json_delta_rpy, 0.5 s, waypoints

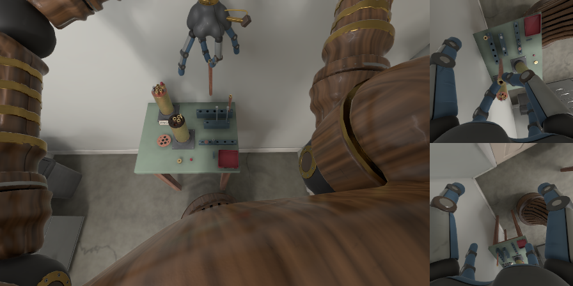R 108 -751 427, 0 0 -100, 0 100 0, 195, tips 0 -110 179, 109 0 179, 0 109 179, -109 0 179. L 590 -208 420, -2 1 -100, -99 -14 2, 10, tips 0 15 178, 115 0 177, 0 -15 178, -117 0 176. Base. Camera 94 -28 829, 39 -16 -91, -37 -93 0

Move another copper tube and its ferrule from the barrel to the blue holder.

{"right": {"position": {"x": 0.0, "y": -0.2, "z": -0.2}, "rotation": {"roll": 0.1, "pitch": -0.1, "yaw": 0.0}}, "left": {"position": {"x": 21.4, "y": -62.8, "z": -59.8}, "rotation": {"roll": -0.6, "pitch": -0.8, "yaw": -11.5}, "grip": 0.00, "thumb": {"thumb_x": 0.0, "thumb_y": -16.6, "thumb_z": -10.0}, "index": {"index_x": 0.7, "index_y": 0.0, "index_z": -0.1}, "middle": {"middle_x": 1.4, "middle_y": 24.0, "middle_z": -15.0}, "ring": {"ring_x": 0.6, "ring_y": 0.0, "ring_z": -0.1}}, "base": {"forward": 0.0, "left": -0.1, "turn_left": 0.0}}
